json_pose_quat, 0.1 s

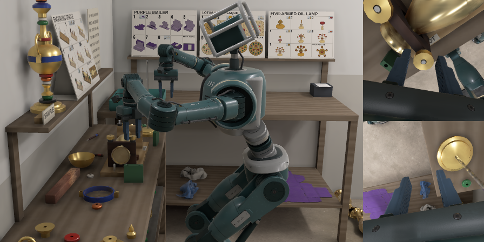R 320 -321 954, -1 -1 -100, 100 0 -1, 40. L 419 169 894, 0 0 -100, -76 -65 0, 40. Base. Camera 180 1933 1420, 3 -97 -25, -100 -3 1
{"right": {"position": [0.320, -0.321, 0.954], "rotation": [0.000, 0.707, 0.707, -0.004], "gripper": 0.040}, "left": {"position": [0.419, 0.169, 0.894], "rotation": [0.000, 0.909, -0.417, -0.002], "gripper": 0.040}, "base": [0.000, 0.000, 0.000]}

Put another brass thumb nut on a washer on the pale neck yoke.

{"right": {"position": [0.315, -0.328, 0.954], "rotation": [0.000, 0.717, 0.698, 0.000], "gripper": 0.045}, "left": {"position": [0.418, 0.170, 0.904]}}
